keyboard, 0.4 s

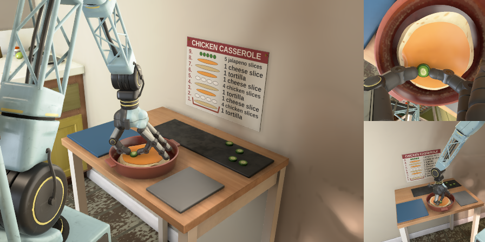R -156 591 1064, 5 100 0, 100 -5 -8, 20, tips 0 -25 158, 30 117 163, 0 19 160, -30 115 165. Base. Camera 1496, 1 40 92, 100 -2 0

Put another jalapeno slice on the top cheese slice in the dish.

> z11 thumb 0 -3 0 index 0 3 -2 middle 0 6 0 ring 0 5 -5
